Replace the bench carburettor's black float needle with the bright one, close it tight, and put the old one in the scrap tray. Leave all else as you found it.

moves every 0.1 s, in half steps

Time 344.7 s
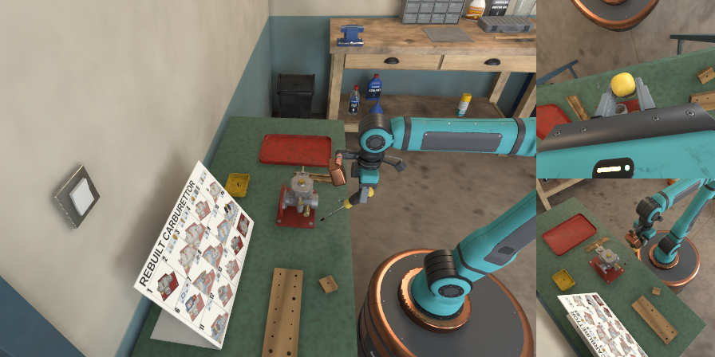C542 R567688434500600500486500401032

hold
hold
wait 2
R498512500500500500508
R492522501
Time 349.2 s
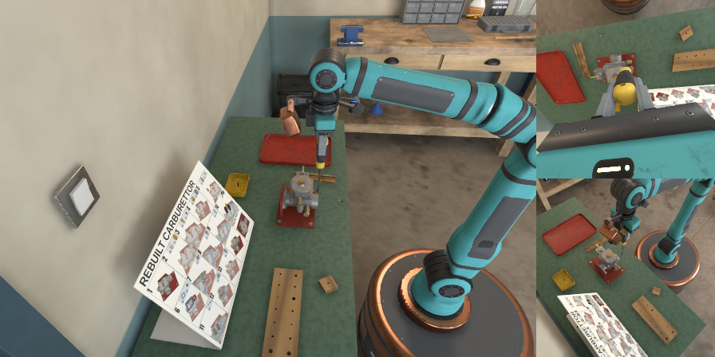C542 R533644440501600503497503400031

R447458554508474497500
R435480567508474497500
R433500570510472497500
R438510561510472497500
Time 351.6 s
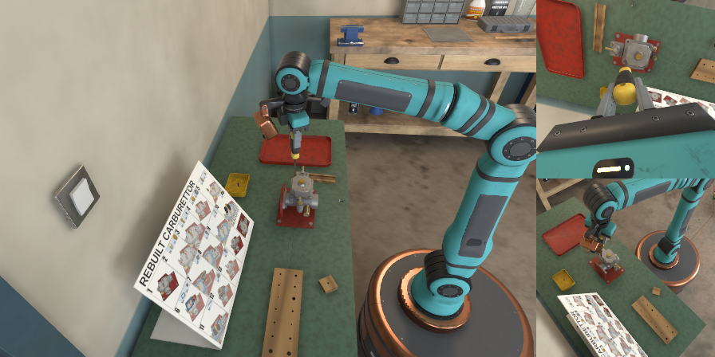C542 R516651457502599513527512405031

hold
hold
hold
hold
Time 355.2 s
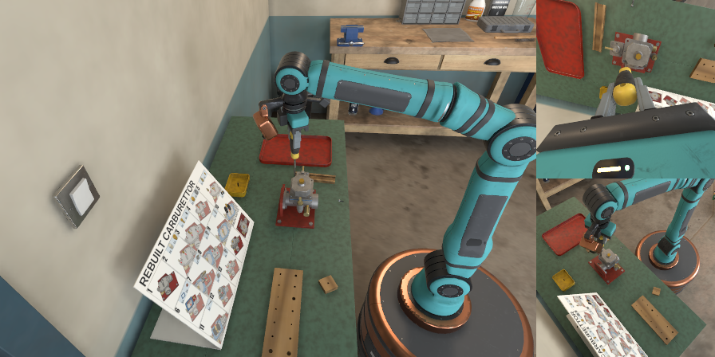C542 R516651457503599513527512405031

hold
hold
hold
hold
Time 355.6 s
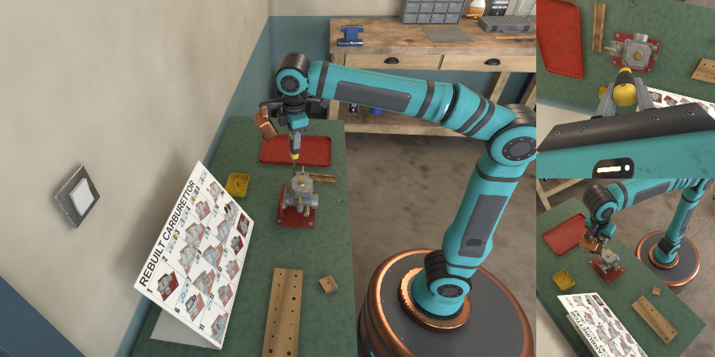C542 R516652457502599513527511404031

hold
R502492500
R500486500
hold
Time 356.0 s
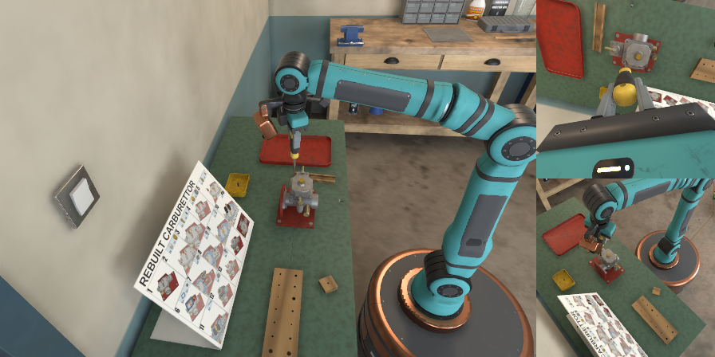C542 R516651457503599512527511404031

R500494500
R502504500500500502500
R504508500
hold
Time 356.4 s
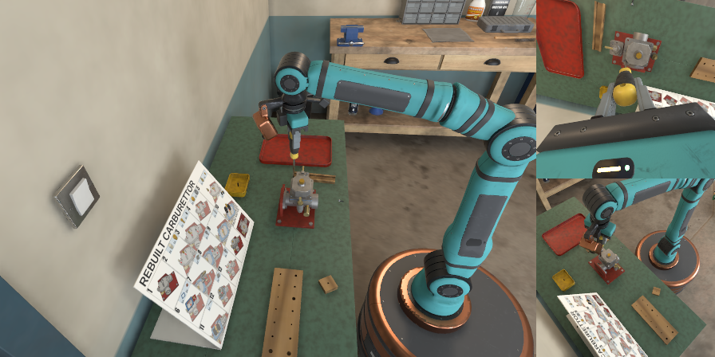C542 R516652457502599513527512404031

hold
hold
hold
hold
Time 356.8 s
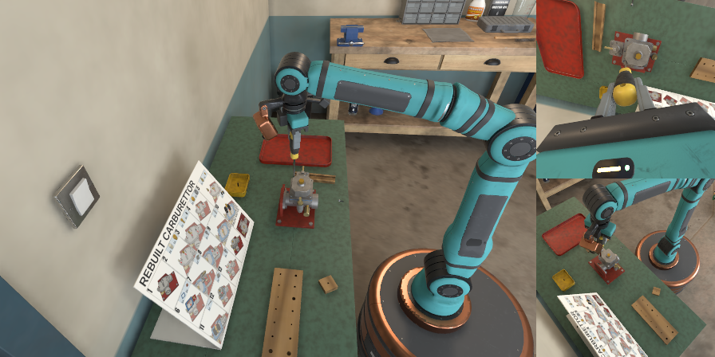C542 R516652457502599512527511404031

hold
hold
R502500500500488498500
R502502500500474496500
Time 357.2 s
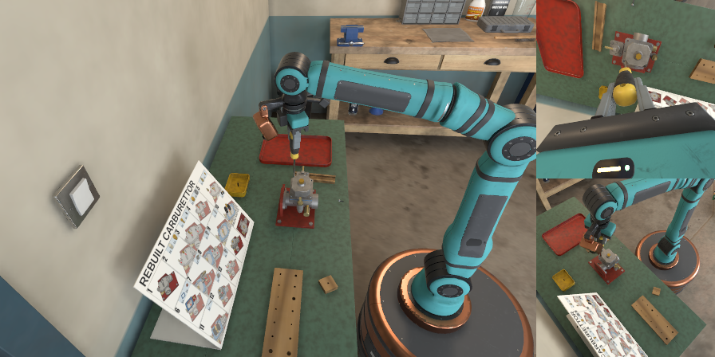C542 R516652457502599512531511405031

R502502500500462496500
R502502502500462496500
R502502502500472498500
hold
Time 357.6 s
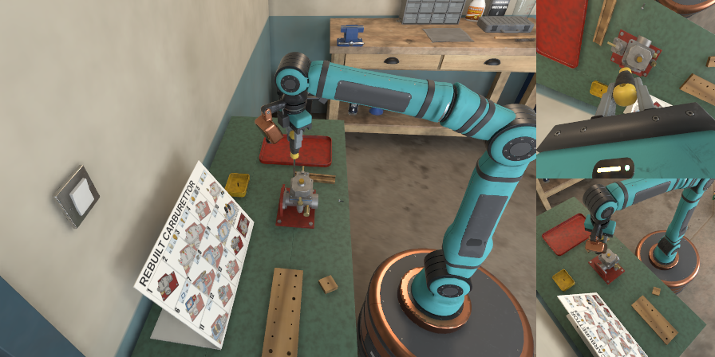C542 R516652457502599513548510413031

R502502500500496500500
hold
hold
hold
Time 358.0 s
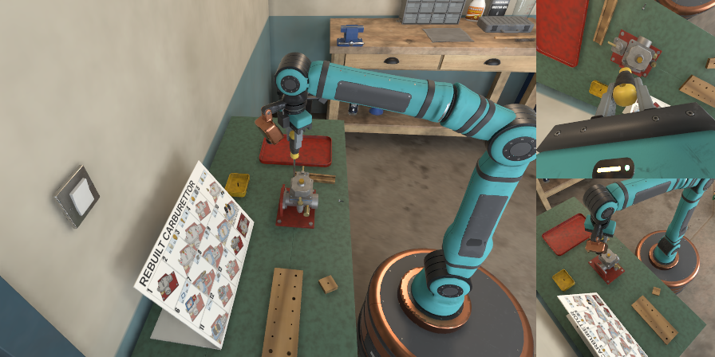C542 R516652457502599513550510414031

hold
R502500500498472496500
R502500500497442492500
R502500500497420490500
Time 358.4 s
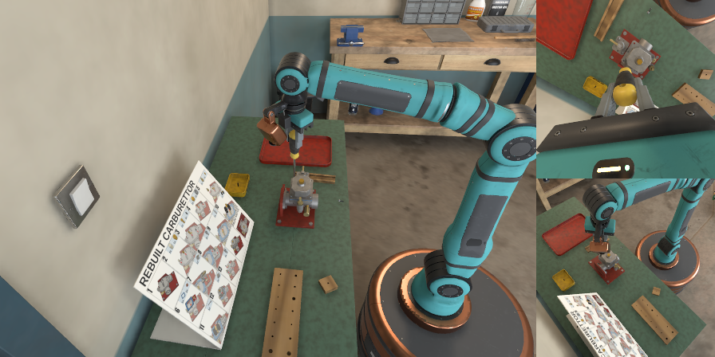C542 R516652457502599513566508425031

R502500500499414490500
R502500500499414490500
R502500500497414490500
R502500502497414488500
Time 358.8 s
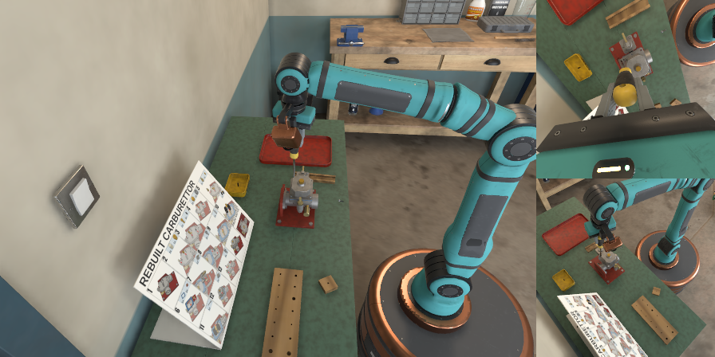C542 R516652457502599513595502468031

R502500502499416488500
R502500500499416488500
R502500500499420490500
R502500500497442494500
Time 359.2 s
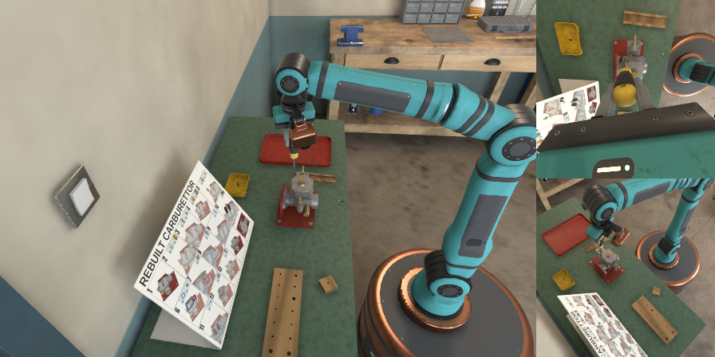C542 R516652457502599513598496518031

hold
hold
hold
hold
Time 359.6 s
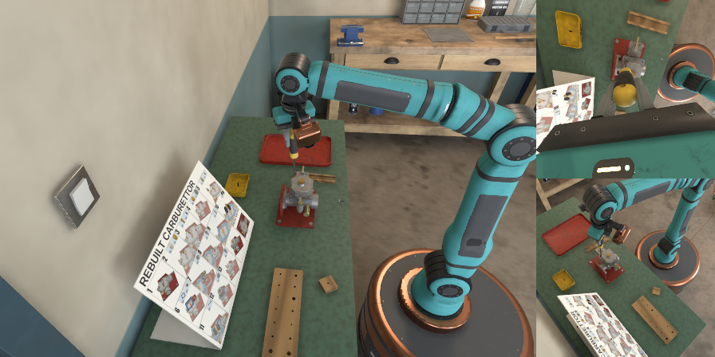C542 R516652457502599512597495525031

hold
hold
hold
hold
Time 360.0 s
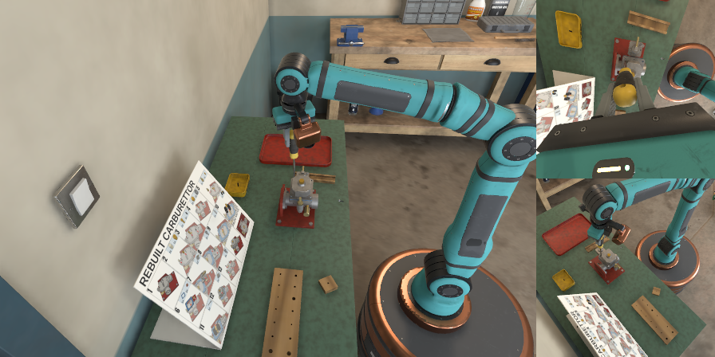C542 R516652457502599512597495525031

R502500500500488498500
R502502500500476496500
R502502500500468496500
R502502500500466496500
